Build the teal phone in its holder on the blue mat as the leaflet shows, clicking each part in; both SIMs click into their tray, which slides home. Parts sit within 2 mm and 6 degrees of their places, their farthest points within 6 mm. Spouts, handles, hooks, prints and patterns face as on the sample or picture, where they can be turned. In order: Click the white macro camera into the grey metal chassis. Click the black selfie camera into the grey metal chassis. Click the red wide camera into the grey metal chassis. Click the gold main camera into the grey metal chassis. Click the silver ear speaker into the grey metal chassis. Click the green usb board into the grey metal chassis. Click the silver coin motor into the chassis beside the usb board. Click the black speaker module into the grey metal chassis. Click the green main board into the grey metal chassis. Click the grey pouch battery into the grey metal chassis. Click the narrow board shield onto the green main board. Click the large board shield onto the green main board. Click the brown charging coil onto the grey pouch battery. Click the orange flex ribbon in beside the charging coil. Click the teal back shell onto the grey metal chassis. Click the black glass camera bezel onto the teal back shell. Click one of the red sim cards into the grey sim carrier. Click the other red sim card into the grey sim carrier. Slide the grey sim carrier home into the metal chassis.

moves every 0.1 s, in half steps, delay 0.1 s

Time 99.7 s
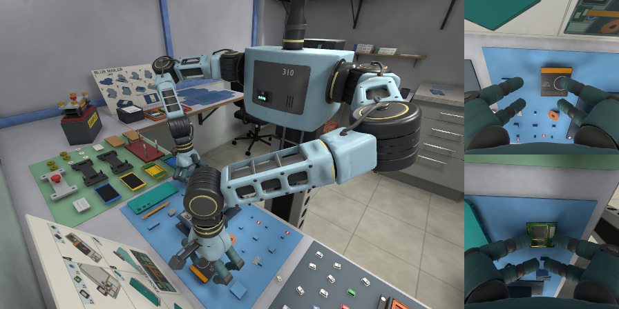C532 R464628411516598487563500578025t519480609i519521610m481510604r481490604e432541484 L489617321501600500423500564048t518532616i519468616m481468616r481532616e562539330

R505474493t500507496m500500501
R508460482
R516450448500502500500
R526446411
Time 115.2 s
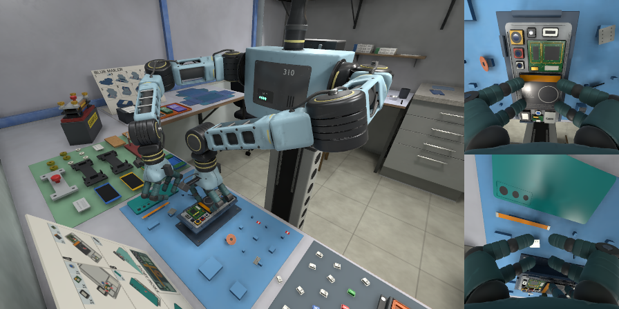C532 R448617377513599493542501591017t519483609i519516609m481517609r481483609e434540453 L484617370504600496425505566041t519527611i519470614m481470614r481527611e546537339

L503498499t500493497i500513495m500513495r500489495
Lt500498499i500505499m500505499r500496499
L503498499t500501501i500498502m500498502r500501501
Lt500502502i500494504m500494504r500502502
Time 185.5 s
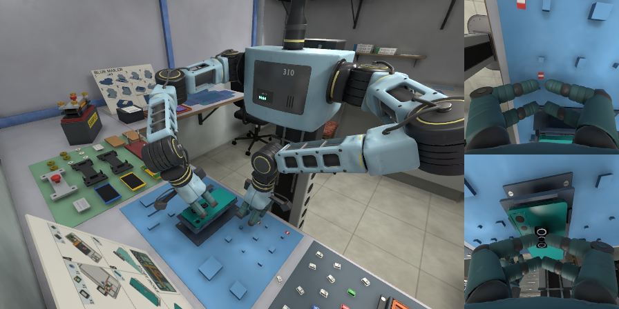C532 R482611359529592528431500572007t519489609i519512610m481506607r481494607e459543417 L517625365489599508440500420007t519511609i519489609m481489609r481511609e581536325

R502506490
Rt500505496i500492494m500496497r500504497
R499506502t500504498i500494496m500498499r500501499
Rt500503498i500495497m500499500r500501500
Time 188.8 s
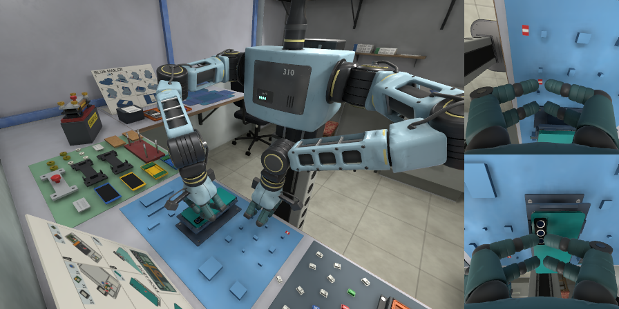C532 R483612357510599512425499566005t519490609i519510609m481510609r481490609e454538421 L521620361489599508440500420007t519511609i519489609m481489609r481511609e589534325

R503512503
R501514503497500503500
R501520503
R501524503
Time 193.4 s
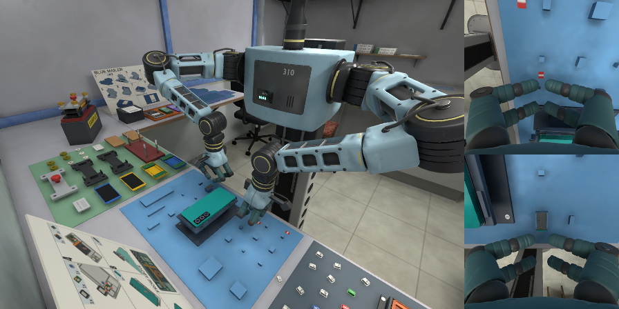C532 R485621405500600500425500567015t519484609i519516609m481516609r481485609e434533452 L517624365489599508440500420007t519511609i519489609m481489609r481511609e581535325

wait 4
R502500501
hold
hold
R502494501 L501510503
R501488503 L501520503
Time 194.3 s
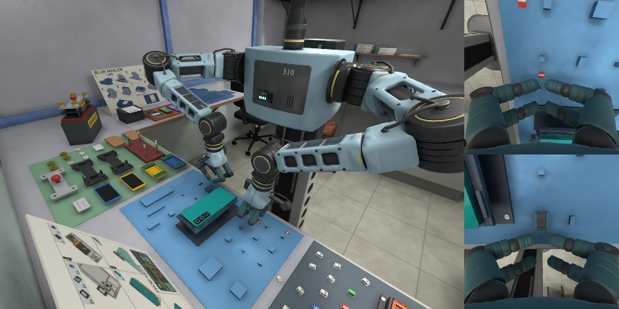C532 R485622405500600500425500567015t519484609i519516609m481516609r481485609e434533452 L517624365489599508440500420007t519511609i519489609m481489609r481511609e581535325

R491474509 L501526503
R478462521 L501524503
R449452545 L501518503
R423452571 L501514503
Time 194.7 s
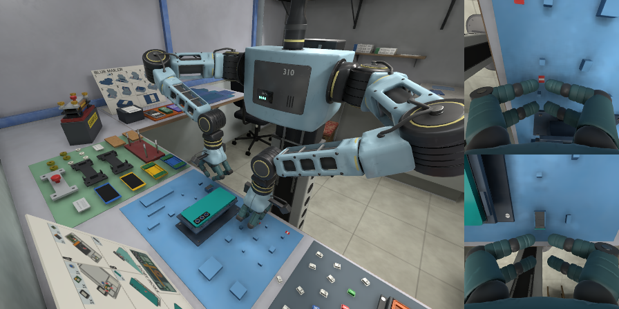C532 R483617407500600500425501567015t519484609i519516609m481516609r481485609e433530458 L517628365489599508440500420007t519511609i519489609m481489609r481511609e579538325

R400458593
R389468602 L501504503500498500500
R387482603e531530697
R394492595e546540673 Lt500496501i500504501m500505501r500495500
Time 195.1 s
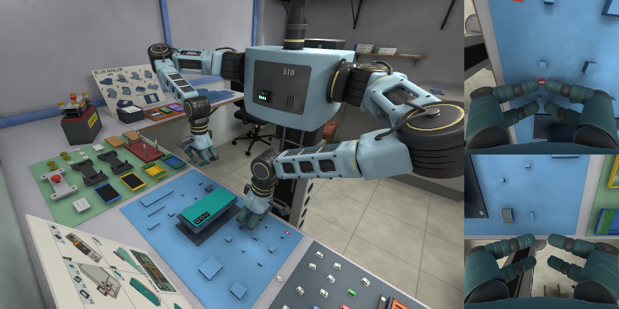C532 R470611419501600499425501567015t519484609i519516609m481516609r481485609e432529480 L517629365489599508440500420006t519511609i519489608m481489609r481511609e579538325

R418498577e548534628
R443500554e537520580 Lt500496501i500504501m500505500r500495500
R472500529e519510537 Lt500500501i500500501m500501499r500499499
Lt500499499i500502499m500502498r500498498
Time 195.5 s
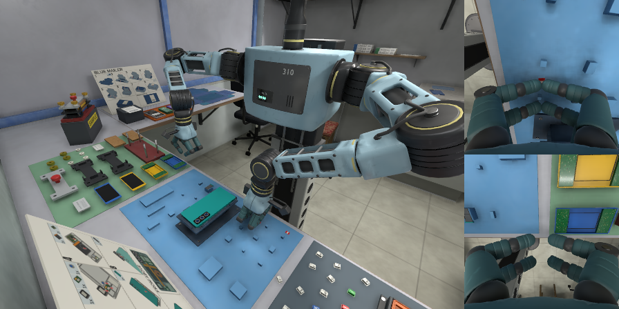C532 R455610432501600499425502567015t519484609i519516609m481516609r481485609e439534504 L516629365489599508440500420000t519508609i519492609m481493610r481507609e579538325

Li500502498
Lt500498499i500503498m500503498
Li500503499r500498499
hold
L503498499
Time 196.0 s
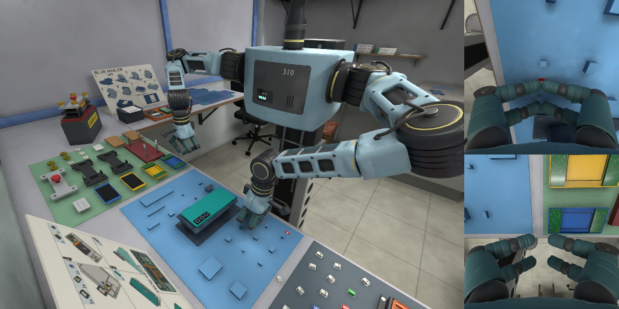C532 R453610433501600500425501567015t519484609i519516609m481516609r481485609e440535506 L516629365489599508440500420000t518508609i519492608m481494609r481507609e579538325

L503492499
L502486501
L502478501
L499460502
L496442505
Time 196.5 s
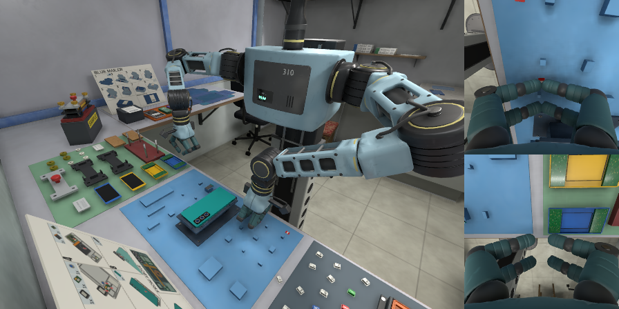C532 R453610433500600500425501567015t519484609i519516609m481516609r481485609e440535506 L516628365489599508440500420000t519507609i519492609m481494609r481507609e580538325

L480428520500502500500i500503498
L460424535500504500500
L432428560e422468514
L409438578502506501500e393474525
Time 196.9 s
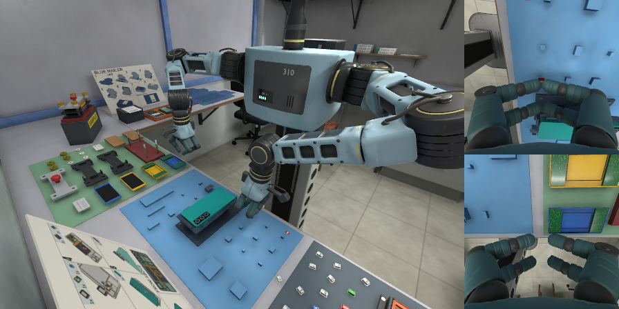C532 R454610433500600500425500567015t519484609i519516609m481516609r481485609e440535506 L514618367489599508440500420000t519507609i519492609m481494609r481507609e579533325

L393458593502506501500
L386482600502508501500
L384512604
L385536602501506503500
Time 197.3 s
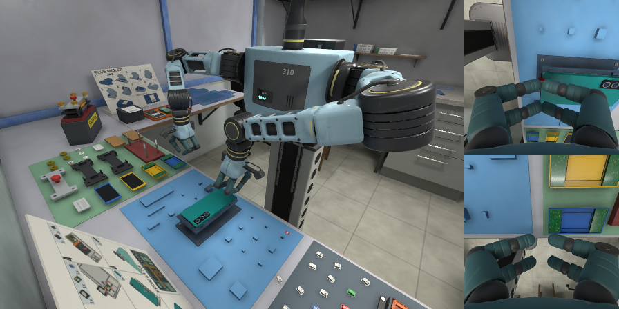C532 R453610433500600500425500567015t519484609i519516609m481516609r481485609e440535506 L498610381490599509437500422000t519507609i519492609m481494609r481507609e560530331

L393554593501506503500
L408562580499506502500
L436556557
L460544535
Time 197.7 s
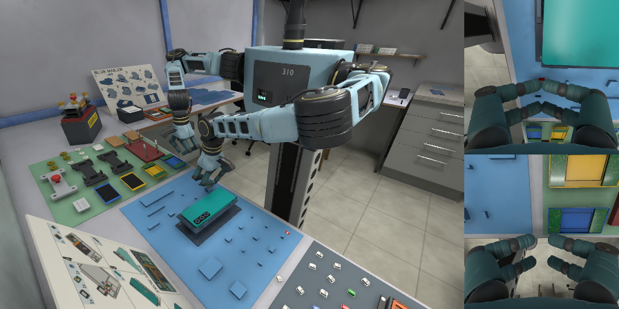C532 R453610434500600500425500567015t519484609i519516609m481516609r481485609e440535506 L478618398491599509434501425000t519507609i519492609m481494609r481507609e537540347

L482528516500502504500
L495518507
L502510501
L503508499
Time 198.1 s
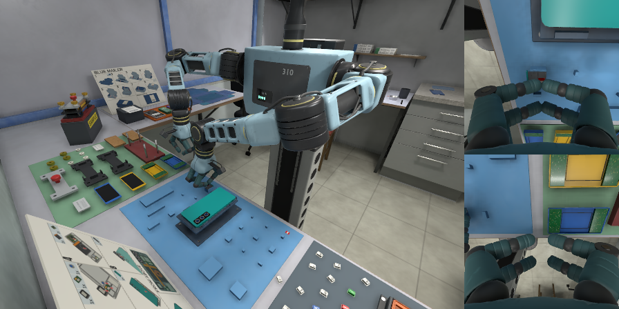C532 R453610433500600500425501567015t519484609i519516609m481516609r481485609e440535506 L475623401490599509433500425000t519507609i519492609m481494609r481507609e535542350

hold
hold
hold
hold
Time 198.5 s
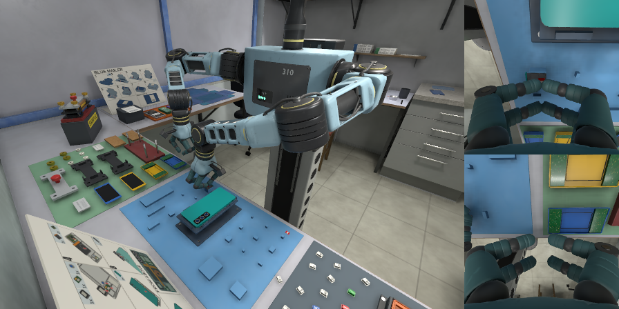C532 R453610433501600500425501567015t519484609i519516609m481516609r481485609e440535506 L475624401490599509433500426000t519507609i519492609m481494609r481507609e535543350

hold
hold
R503498499 L505498498
hold
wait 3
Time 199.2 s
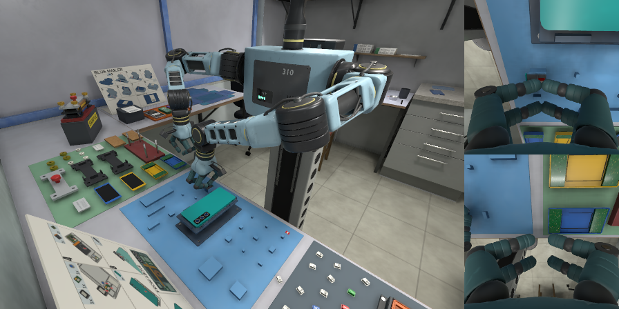C532 R453610433501600500425501567015t519484609i519516609m481516609r481485609e440535506 L475624401490599509433500425000t519507609i519492609m481494609r481507609e536543349

L502502501
L502504501502500501500
L502506501
L502506501
L502504501502500501500
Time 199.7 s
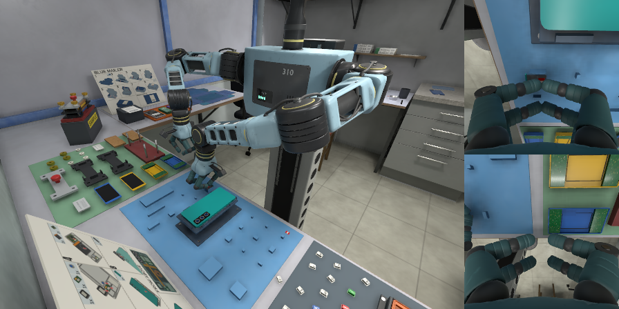C532 R453610433501600500425501567015t519484609i519516609m481516609r481485609e440535506 L475624401490599510433500425000t519507609i519492609m481494609r481507609e536543349

Lt500499500m500502499
Li500501500m500501500r500499500
Lt500501500i500499500m500499500r500501500
Lt500503500i500497500m500497500r500503500
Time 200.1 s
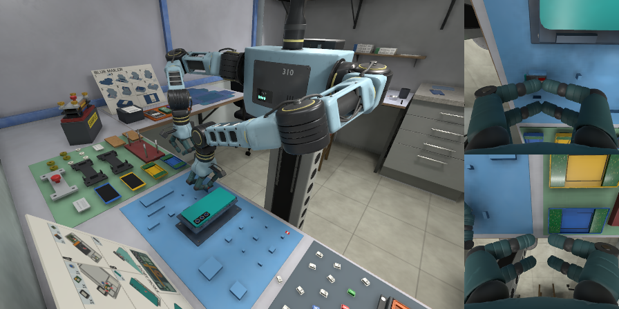C532 R453610433501600500425501567015t519484609i519516609m481516609r481485609e440535506 L475625401489599511433501425000t519508610i519492609m481494609r481507609e536544349

Lm500496500
Lt500502500r500502500
hold
L503496499r500501500
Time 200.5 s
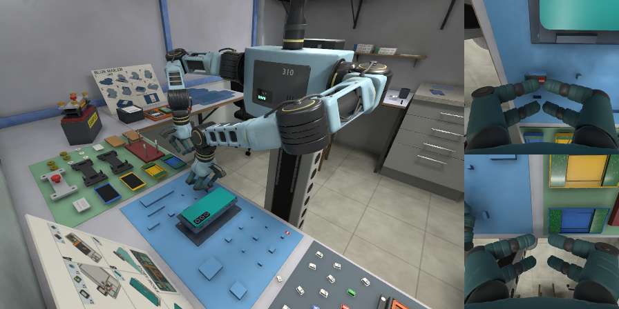C532 R453610433501600500425501567015t519484609i519516609m481516609r481485609e440535506 L475625401489599511433501425005t519510609i519490609m481490609r481510609e536544349

L503494499
L503492499
L502490501
L502492501
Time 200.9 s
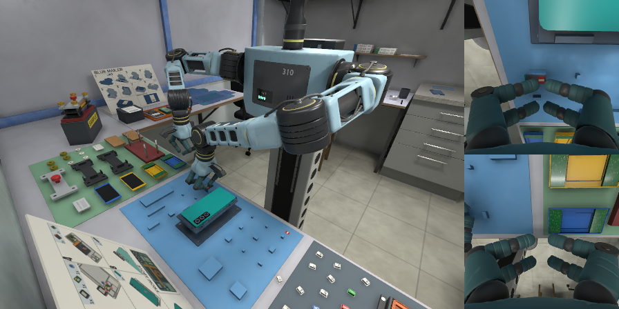C532 R453610433501600500425501567015t519484609i519516609m481516609r481485609e440535506 L475624401489599511433501425005t519511609i519489609m481489609r481510609e536543349

L502494501
hold
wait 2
L503496499
hold
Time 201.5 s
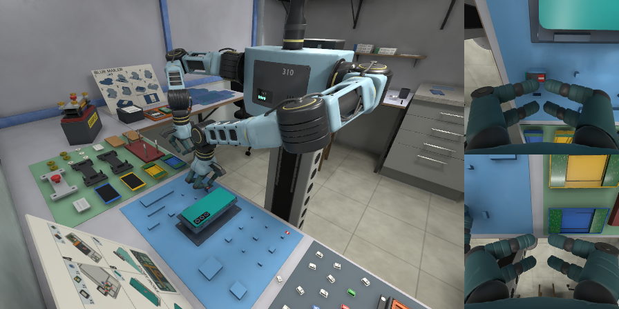C532 R453610433501600500425501567015t519484609i519516609m481516609r481485609e440535506 L475623401489599511433501425005t519511609i519489609m481489609r481510609e536543349

hold
hold
hold
L503508503488502488500t500495500i500505500m500505500r500495500
L503516503479502478500
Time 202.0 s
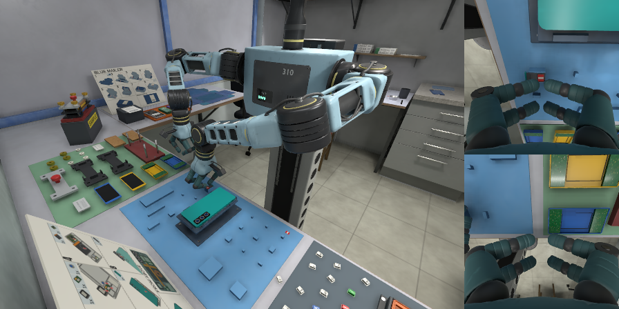C532 R453610433501600500425501567015t519484609i519516609m481516609r481485609e440535506 L475623401489599511433501425005t519510609i519490609m481489609r481510609e536543349

L503524503479500478500t500495500i500505500m500505500r500495500
L501526503486500487500t500498498i500502498m500502498r500498498
L502526501t500498498i500504497m500503497r500497498
L504526500t500497498i500504497m500504497r500496497
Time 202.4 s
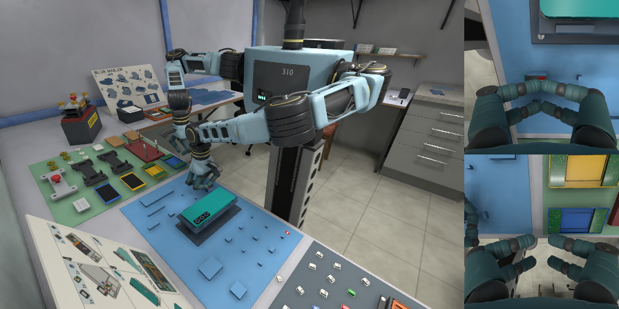C532 R453610433500600500425501567015t519484609i519516609m481516609r481485609e440535506 L475627401500600500433500426000t518506608i519494608m481493609r481506609e531544356

L505528498t500496499i500506497m500507496r500494496
L503528497t500496499m500507495r500493495
L503528497i500506499r500494496
L503524497m500506496
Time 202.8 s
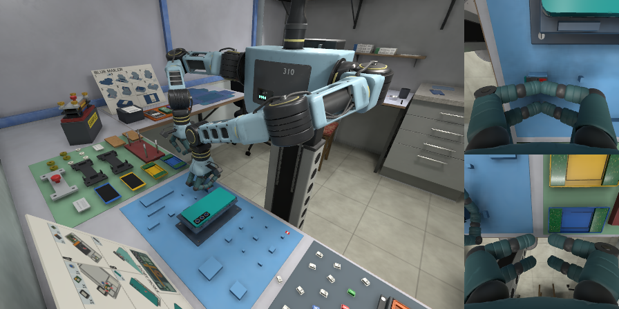C532 R454610434500600500425501567015t519484609i519516609m481516609r481485609e440535506 L475628401500600499433500426000t518504605i519494605m481494609r481506609e530544357

L503514499t500500503i500504502m500504497r500497497
L503502499t500504504i500499504m500499499r500501499
L503496499t500506505i500496505m500496500r500504500
L503490499m500496500r500504500
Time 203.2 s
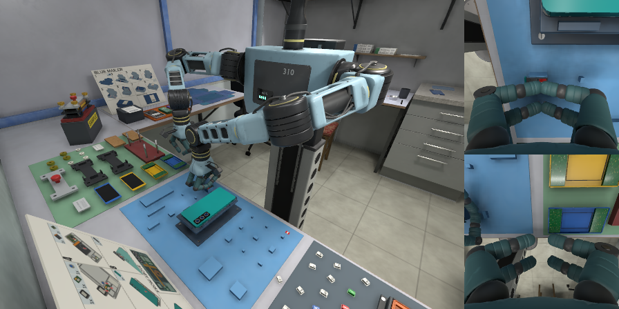C532 R453610433500600500425501567015t519484609i519516609m481516609r481485609e440535506 L475627401501600499433500426000t518505605i519494605m481493609r481507609e530544357

L503488499t500505504i500496504
L503488499i500496503
L503488499t500503502
L503488499i500499500
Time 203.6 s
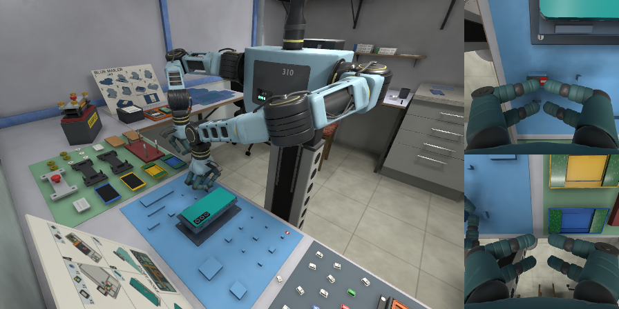C532 R453610433501600500425501567015t519484609i519516609m481516609r481485609e440535506 L475626401500600500433500426005t518511609i519490609m481490609r481510609e531543356

L502490501t501500500
L502492501
L504494502
hold
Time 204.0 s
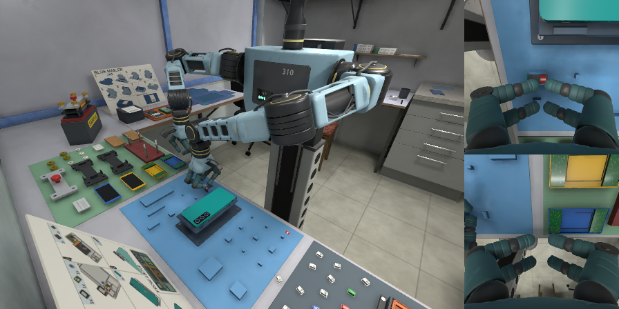C532 R453610433501600500425501567015t519484609i519516609m481516609r481485609e440535506 L475624401500600500433500426006t519511609i519489609m481490609r481510609e531543356

hold
L503498499
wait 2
L505492498
L511484494
L527464484501500503500
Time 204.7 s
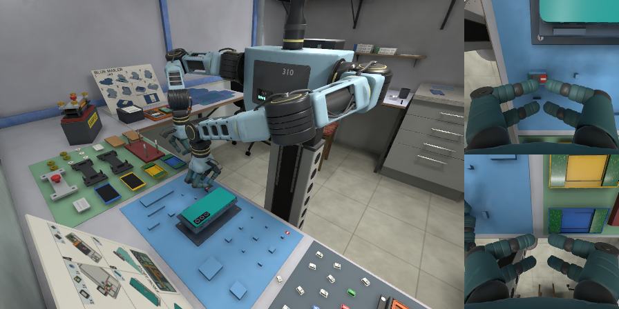C532 R453610433501600500425501567015t519484609i519516609m481516609r481485609e440535506 L475624401500600500433500426006t519511609i519489609m481490609r481510609e531542355

L547446468505500504500e540454443
L575432448508500508500e570446415
L598426432509500509500
L617428418510500511500
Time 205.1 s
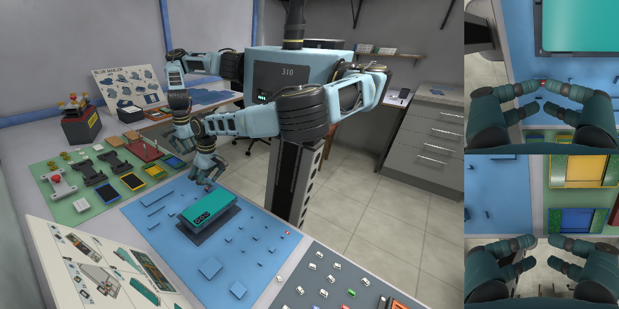C532 R453610433501600500425501567015t519484609i519516609m481516609r481485609e440535506 L482615395497600503433500426006t519511609i519489609m481490609r481510609e541534343

L627438412510500511500
L634458409512500512500
L636478409513500510500
L637506408513500510500e702502454
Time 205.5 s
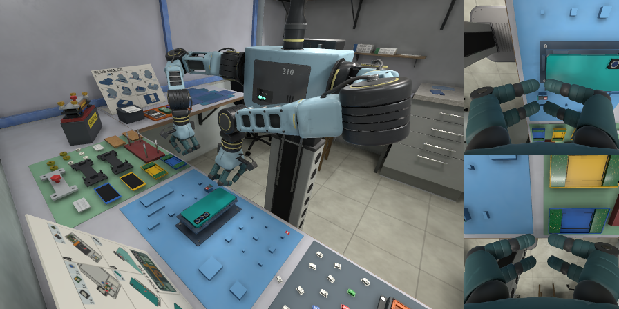C532 R453610433501600500425501567015t519484609i519516609m481516609r481485609e440535506 L499606383490599508433499426006t519511609i519489609m481490609r481510609e560529331

L636528409513500510500
L631548411510500511500
L624562417511500509500
L607570431508500508500
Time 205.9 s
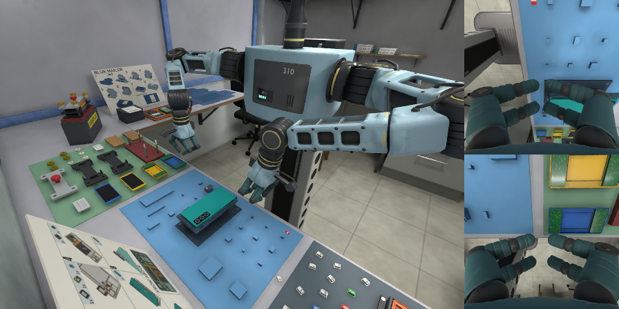C532 R453610433501600500425501567015t519484609i519516609m481516609r481485609e440534506 L523610366482597516433500426006t519511609i519489609m481490609r481510609e601533326

L585570446507498505500
L556556463503500503500
L533538480
L515522491500500500500
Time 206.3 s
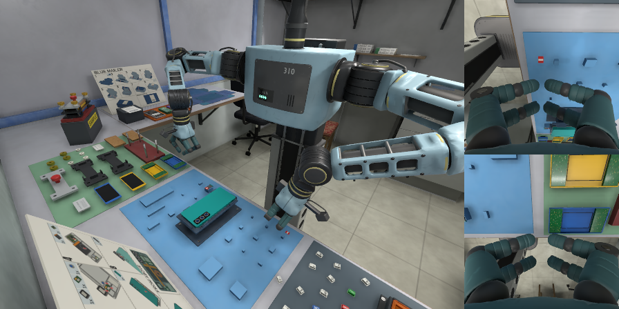C532 R454610433500600500425501567015t519484609i519516609m481516609r481485609e440534506 L536621357479596520433500426006t519511609i519489609m481490609r481510609e615537330

L508514497
L503508499
L502506501
hold
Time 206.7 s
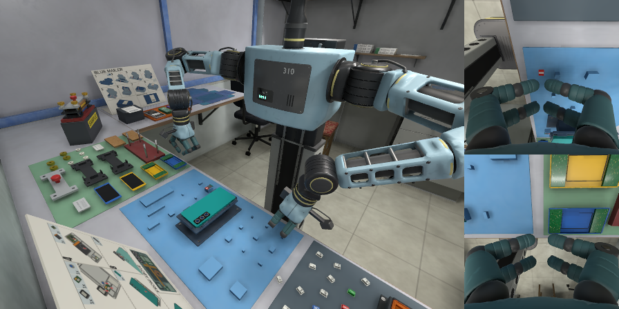C532 R453610433500600500425500567015t519484609i519516609m481516609r481485609e440534506 L537623356479596520433501426006t519511609i519489609m481490609r481510609e616537330

hold
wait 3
L499498502
L498498504
hold
